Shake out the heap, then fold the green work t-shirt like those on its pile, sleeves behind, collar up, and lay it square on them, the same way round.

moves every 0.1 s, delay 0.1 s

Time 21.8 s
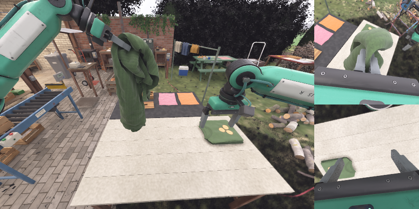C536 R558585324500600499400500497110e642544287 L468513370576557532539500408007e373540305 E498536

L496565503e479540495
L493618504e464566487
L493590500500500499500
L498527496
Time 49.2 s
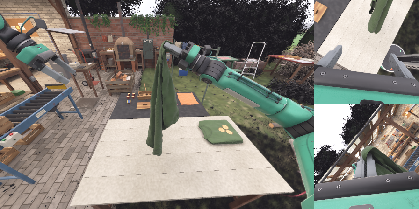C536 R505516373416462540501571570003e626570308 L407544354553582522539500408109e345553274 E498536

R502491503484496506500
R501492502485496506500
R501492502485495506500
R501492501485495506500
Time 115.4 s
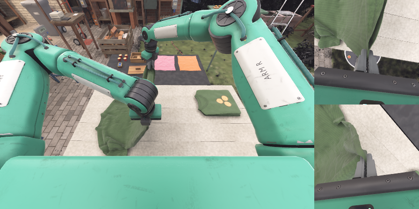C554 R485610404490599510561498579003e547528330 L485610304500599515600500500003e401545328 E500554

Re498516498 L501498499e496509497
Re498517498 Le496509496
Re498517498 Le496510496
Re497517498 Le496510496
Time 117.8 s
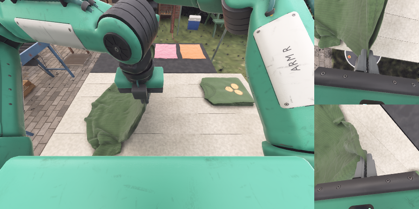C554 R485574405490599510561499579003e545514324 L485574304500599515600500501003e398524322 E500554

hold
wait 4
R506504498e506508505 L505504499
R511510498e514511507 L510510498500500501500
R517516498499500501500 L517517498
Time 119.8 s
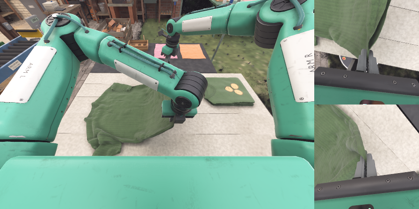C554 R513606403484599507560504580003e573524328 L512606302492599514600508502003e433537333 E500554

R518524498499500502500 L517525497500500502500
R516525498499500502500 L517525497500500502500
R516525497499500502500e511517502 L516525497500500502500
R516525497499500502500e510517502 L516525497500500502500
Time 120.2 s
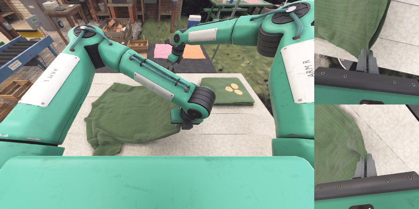C554 R521618403481598505560507580003e581531328 L520618302488598514599511502003e445543333 E500554

R516525498499499502500e510518501 L516525498501500502500
R516526498499499502500 L516526498501499502500
R516525498499500502500 L516526497500499502500
R515525498499500502500 L516525497500500502500
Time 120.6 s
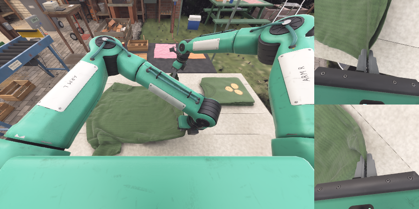C554 R528629402478597504559510580003e586537329 L527630301485598514599515503003e455550332 E500554

R516525498500500502500 L516525497500500502500
R516525497500500502500 L516526497500500503500
R516525497499500502500e508520499 L517525497
R517525498499500503500e506520500 L517524498500499502500
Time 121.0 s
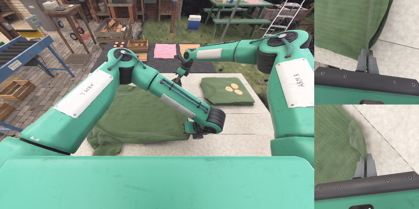C554 R536641402475597503559513580003e591545328 L535641301480597514598520502003e465558330 E500554

R517524498499499503500e506523500 L516524498500499503500e517532491
R515521498499499502500 L515522498500500503500e512540491
R512518498499500502500 L513519497500500502500e509536491
R509513498 L509513498e508521493
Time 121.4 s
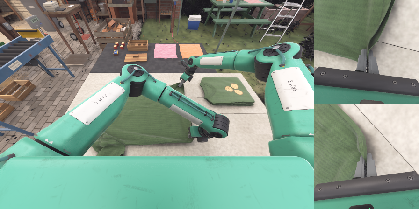C554 R543652401471596501558517580003e595553328 L542652300476596513597524503003e473571326 E500554

R507509498 L506508498501500501500e506510495
R503503499500500500500 L503504498
R500500499
hold
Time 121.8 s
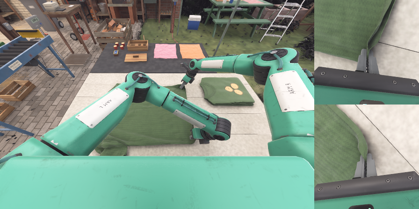C554 R546655401470595500558518580003e596557327 L545656300475596514597525503003e476577323 E500554

hold
hold
L499499499500500500527
hold
hold
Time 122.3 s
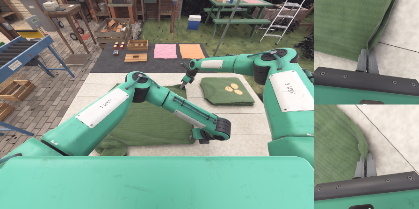C554 R546655401470595500558518580003e596557327 L545656300475596514597525503003e476577323 E500554

hold
L500497500500500500515
L502489500
L505480499
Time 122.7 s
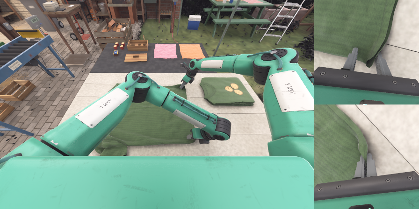C554 R546655401470595500558518580003e596557327 L545655300475596514597525503045e476577323 E500554

L506469500
L503462503
L493465509500504500500e490478508
L481474515500509501504
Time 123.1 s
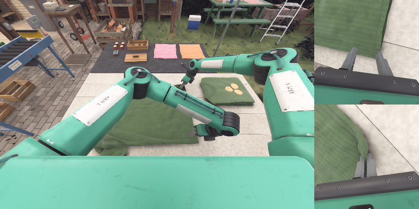C554 R546655401470595500558518580003e596557327 L547643301475596514597525503045e477571324 E500554

L469480520500512502500
L462485523500513502505
L460487525500514502500
L460487525500514502500
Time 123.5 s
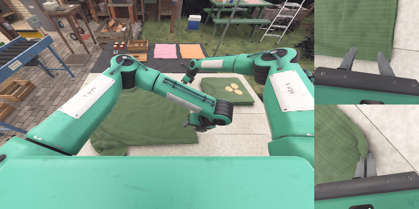C554 R546655401470595500558518580003e596557327 L535634309476595518595527487050e464563330 E500554

L459487525500514502500e456483509
L459487525500514502504e455482507
L459487525500513502500e452484505
L459488525500513502500e452485502
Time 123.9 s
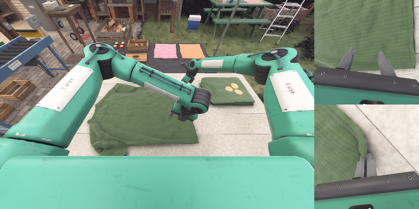C554 R546655401470595500558518580003e596557327 L518628320478595523589529466054e445555334 E500554

L459488524500514502500e452486499
L459487524500514502504e452486496
L459487525500513502500
L459488525500513502500
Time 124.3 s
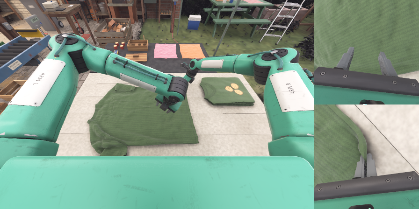C554 R546655401470595500558518580003e597557327 L500622331481594527580531448058e423548334 E500554

L459488525500514502500
L459489525500514503500
L459491526500513502500
L460494526500512502500e460495483
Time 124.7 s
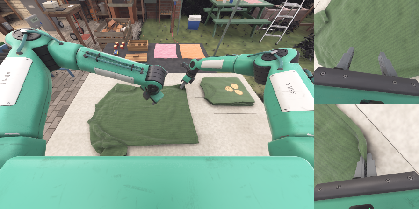C554 R546655401470595500558518580003e597557327 L483618343484594530566533432058e402544329 E500554

L460497527500511502500e463496482
L461498529500511502500e463499481
L461500529500512502500e466503481
L460499528500512502500e470502481
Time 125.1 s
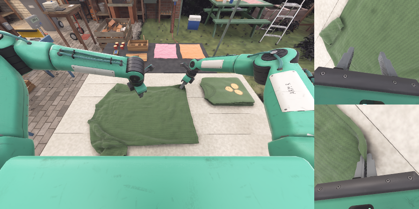C554 R546655401470596500558518580003e597557327 L465616355488594532552533421058e384542320 E500554

L460499528500511502500
L461500528500511502500
L461500528500512502500
L461499528500512502500
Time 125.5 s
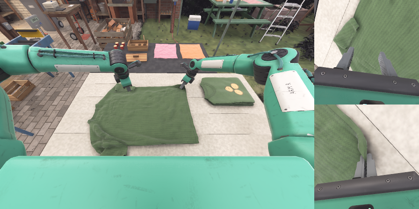C554 R546655401470596500558518580003e597557327 L448616368492594533536534413058e371543312 E500554

L461499528500511501500e484503486
L462499528500511501500e487502488
L462499527500512502500e490505491
L462500527500512502500e492506493
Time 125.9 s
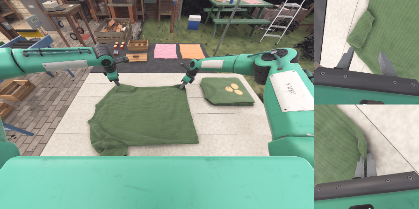C554 R546655401470596500558517580003e597557327 L431617381496594534520534408058e363545305 E500554

L465500525500510502500e495504495
L471499521500509501500
L479498515501507501500
L485499510501504501500
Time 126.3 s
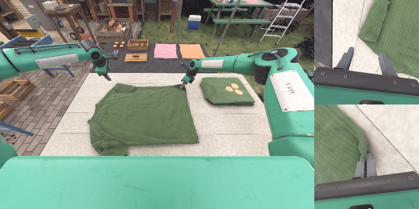C554 R546655401471596500558517580003e597557327 L416616392500594534504534406058e360546302 E500554

L493499504500502501500
hold
hold
hold
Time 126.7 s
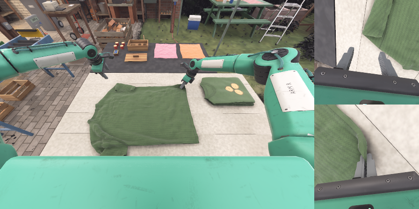C554 R546655401470596500558517580003e597557327 L411616395500594534500534406058e360547301 E500554

hold
hold
L502499499
hold
hold
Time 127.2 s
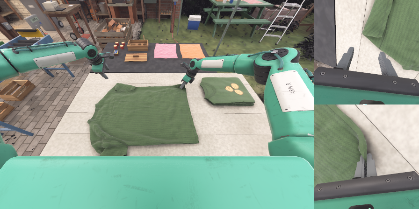C554 R546655401470596500558518580003e597557327 L412616395500594534500534406058e360547301 E500554

hold
L503506502498501500500
L505514506494502500500
L507523511491504501500
